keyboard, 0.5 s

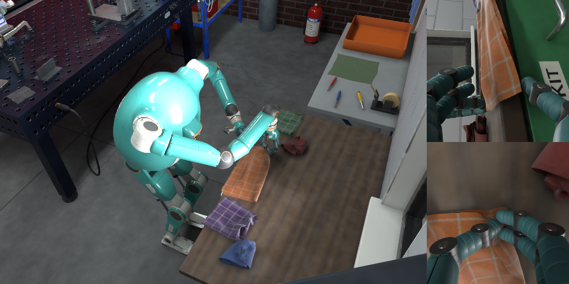R 214 1278 1238, 4 100 -1, 89 -4 -45, 0, tips 0 -4 142, 12 6 145, -12 7 145. L 112 1295 1281, 29 21 -93, -7 98 20, 55, tips 0 36 146, 12 -36 147, -12 -36 147. Base. Camera 2078, -3 70 71, 100 4 0

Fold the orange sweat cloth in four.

L> r4 w1 x9 thumb 0 -5 -1 index 0 6 -1 middle 0 6 -1
